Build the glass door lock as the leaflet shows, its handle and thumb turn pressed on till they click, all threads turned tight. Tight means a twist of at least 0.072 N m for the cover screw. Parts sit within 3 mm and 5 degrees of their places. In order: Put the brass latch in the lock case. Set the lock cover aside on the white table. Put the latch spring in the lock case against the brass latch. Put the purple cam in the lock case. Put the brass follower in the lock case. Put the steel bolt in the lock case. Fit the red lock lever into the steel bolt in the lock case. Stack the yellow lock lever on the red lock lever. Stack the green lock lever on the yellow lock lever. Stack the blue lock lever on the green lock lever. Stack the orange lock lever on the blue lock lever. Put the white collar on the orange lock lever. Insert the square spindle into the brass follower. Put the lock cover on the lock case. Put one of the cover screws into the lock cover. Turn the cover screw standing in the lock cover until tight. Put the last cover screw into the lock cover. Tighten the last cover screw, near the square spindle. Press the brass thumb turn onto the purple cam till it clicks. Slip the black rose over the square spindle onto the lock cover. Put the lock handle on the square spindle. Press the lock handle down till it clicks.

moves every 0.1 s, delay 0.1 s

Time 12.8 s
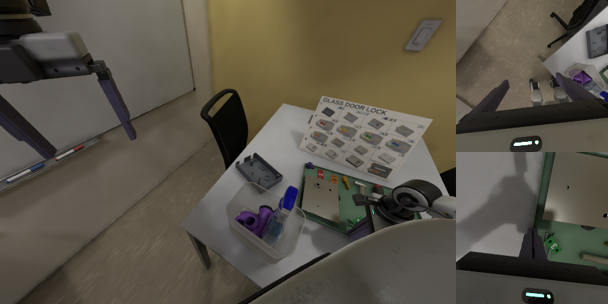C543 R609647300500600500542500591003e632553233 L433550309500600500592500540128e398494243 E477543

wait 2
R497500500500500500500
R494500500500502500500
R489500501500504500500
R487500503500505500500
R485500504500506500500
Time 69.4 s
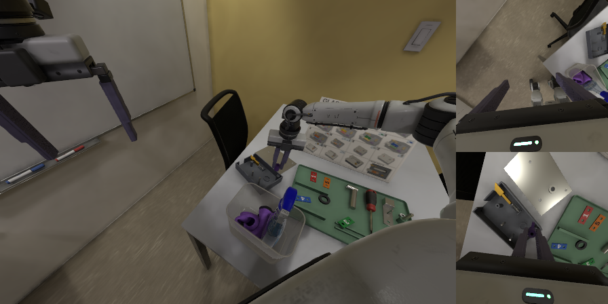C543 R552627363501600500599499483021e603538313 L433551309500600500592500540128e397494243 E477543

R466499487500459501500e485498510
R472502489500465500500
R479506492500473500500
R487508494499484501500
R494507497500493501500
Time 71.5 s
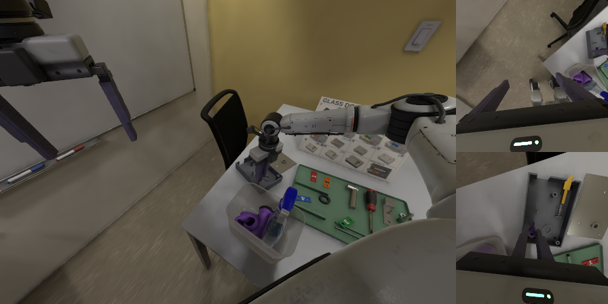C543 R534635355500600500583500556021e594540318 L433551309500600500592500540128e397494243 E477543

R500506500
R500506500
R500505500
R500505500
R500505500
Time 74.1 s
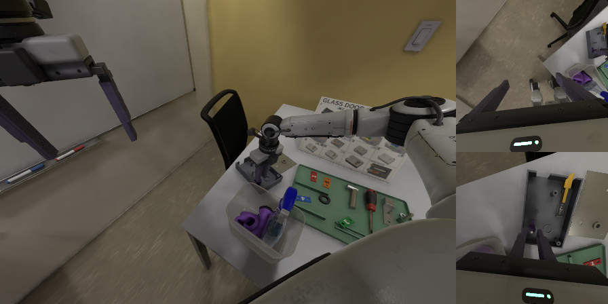C543 R535635355501600500584499555027e595541318 L433551309500600500592500540128e397494243 E477543

R540491477500503500500e538493473 Le500501500
R549497472500503500500e543496465
R553501470499503500500e543500458
R553501469499503500500
R553501469499503500500
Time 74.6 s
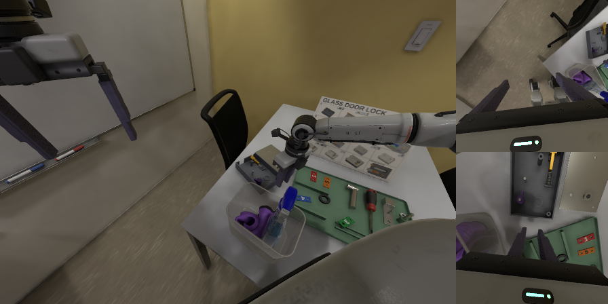C543 R557630343500600501586499551031e615538301 L433550309500600500592500540128e397494243 E477543

R553501469500503500500
R554502470500503499500
R554502469499503499500e521504441
R553501470499504499500e516504441
R553501470499504500500e510504442
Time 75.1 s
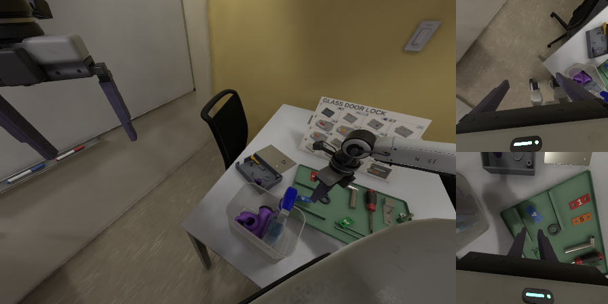C543 R586631326500600501589499547031e632540271 L433551309500600500592500540128e397495243 E477543

R554501470500503500500
R553501470500503499500
R553500470500503499500e497497453
R553501469499503499500e495497456
R554501469499503500500e493498462
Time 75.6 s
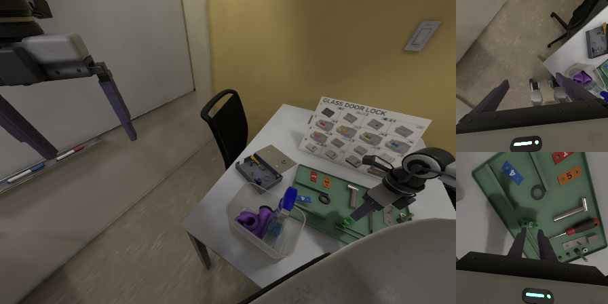C543 R615631310500600501591500541031e634540241 L433550309500600500592500540128e397494243 E477543

R552501471500503500500e493496470
R545505475500503499500e494497479
R535508480500502499500e495501485
R521509488
R510508494
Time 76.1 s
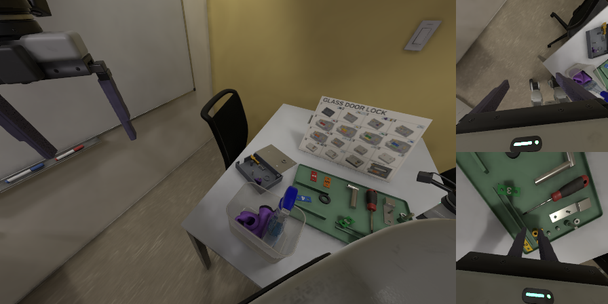C543 R641633295500600500593500536031e631539225 L433550309500600500592500540128e398494243 E477543

R503505498
hold
hold
hold
R501502501
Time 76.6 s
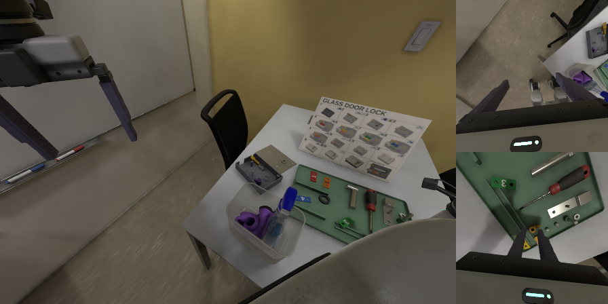C543 R643636294500600500593500536031e631540225 L433551309500600500592500540128e397495243 E477543

R501506501
R501510500
R501513500
R501513500
R501512500
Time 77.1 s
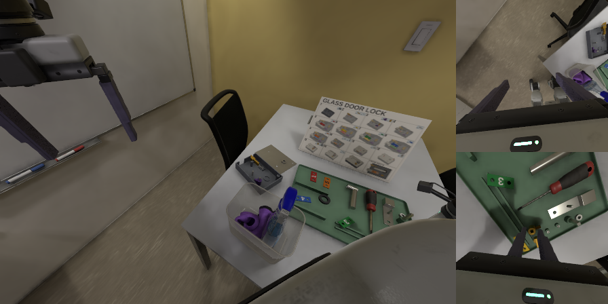C543 R644641294500600500593500536031e631541226 L433551309500600500592500540128e397495243 E477543

R500508500
R500504500500499500480
R500502501
R500501500
Re500502500
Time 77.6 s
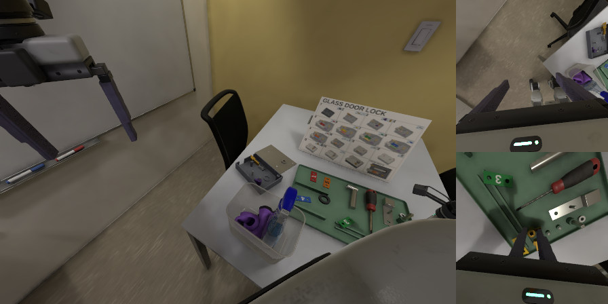C543 R644644294500600500593500537021e632542228 L433551309500600500592500540128e397495243 E477543

hold
hold
R500499500
R500495500
R500489500
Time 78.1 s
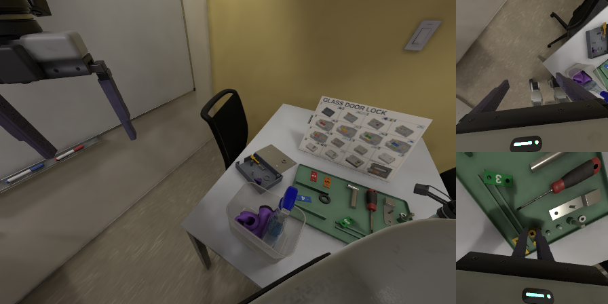C543 R644643294500600500593500537021e632541228 L433550309500600500592500540128e398494243 E477543

R499480501e498496494
R497474502499501500500e499494496
R489476508e501493501
R478481515500502500500e502497507
R466488524500503500500e505498516
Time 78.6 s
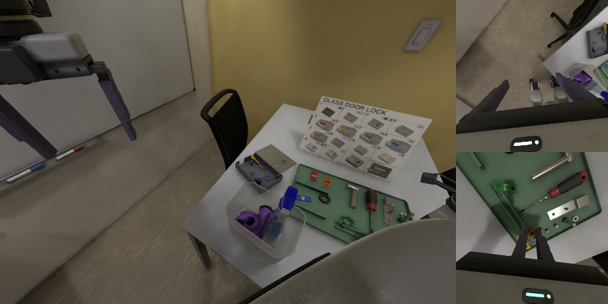C543 R641631296501600500593499536021e631538226 L433550309500600500592500540128e398494243 E477543

R458495530500504500500e507502526
R453499533500504500500
R452499534500504501500
R452499534500504501500e504504545
R451499534501504501500e501506547
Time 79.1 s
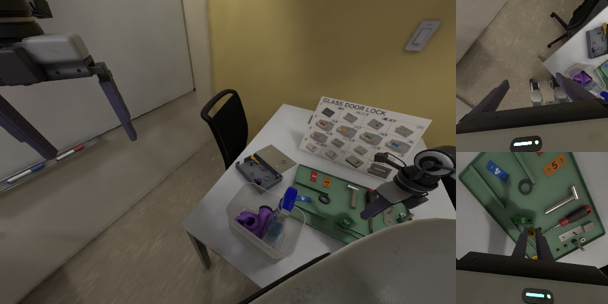C543 R617630313501600499596500529021e634539241 L433551309500600500592500540128e397494243 E477543

R451499534501504500500
R452499534500505500500
R452499535500505501500
R452499534501505501500
R452499534501504500500
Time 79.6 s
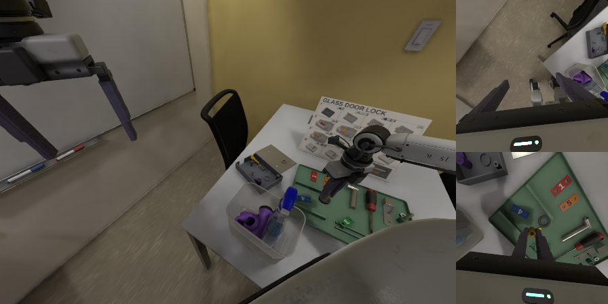C543 R590629331500600499598500521021e632540270 L433550309500600500592500540128e397494243 E477543

R451499534500504500500
R451499534500504500500
R452499535501504501500e467496548
R452499535501504501500e464495546
R453500534501504500500
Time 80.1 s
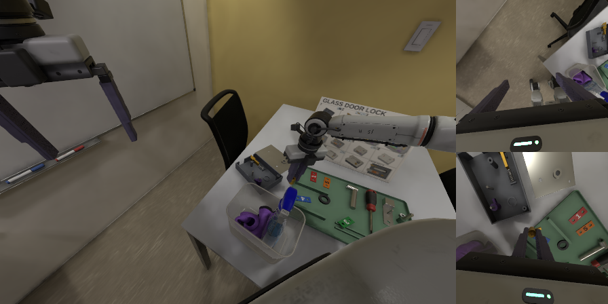C543 R564630350500600499599500513021e617539299 L433551309500600500592500540128e397495243 E477543

R458503530501504500500
R465507524501503500500
R478514515501502500500
R489518509
R496517504
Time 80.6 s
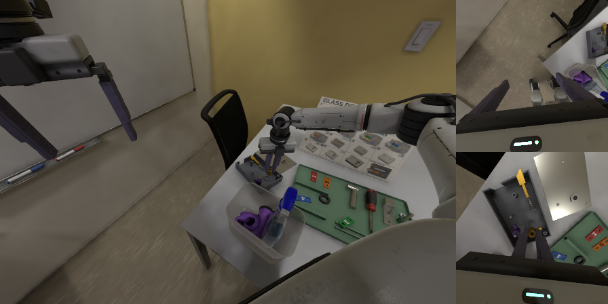C543 R545634363501600500600499507021e598540316 L433551309500600500592500540128e398494243 E477543

R500512501500500501500
R500506500
hold
R500500499
hold
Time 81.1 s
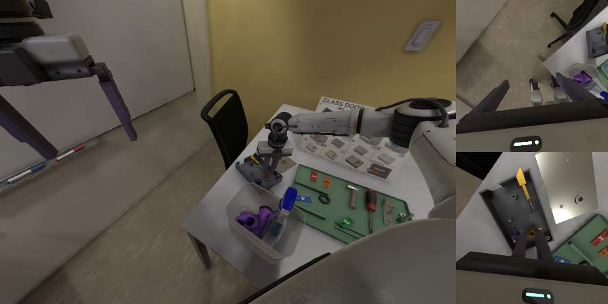C543 R545638363500600500600500507021e596542317 L433551309500600500592500540128e397494243 E477543

hold
R501500499500499500500
R502501499500498499500
R502503499
R500505499
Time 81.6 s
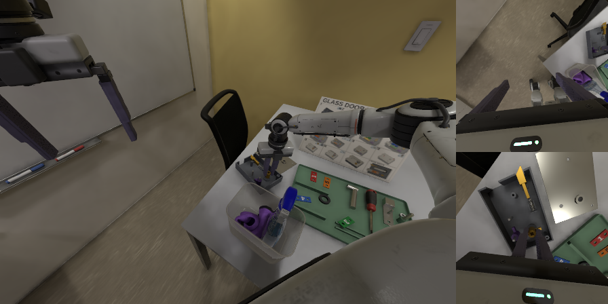C543 R545639363501600500600499508021e597542316 L433551309500600500592500540128e397494243 E477543

R500505500
R500505500
R500505500
R500505500
R500504500
